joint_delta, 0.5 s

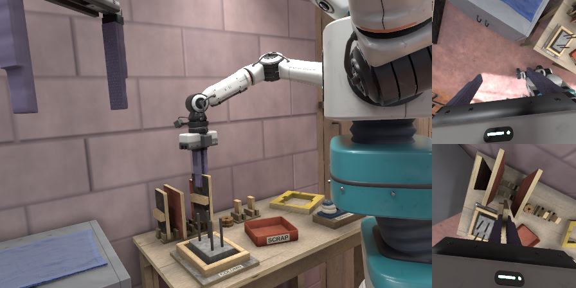R joints 109 24 -126 81 -67 66 -112, 536 -165 192, 2 0 -100, -37 -93 -1, 11. L joints -19 127 33 89 125 -98 18, 416 405 450, 0 0 -100, 0 -100 0, 128. Torso joints 389. Base. Camera 127 675 431, 38 -92 -12, -92 -37 -6

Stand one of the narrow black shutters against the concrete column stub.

R556510503747442455522489 L500500500501499501500500 B500500500
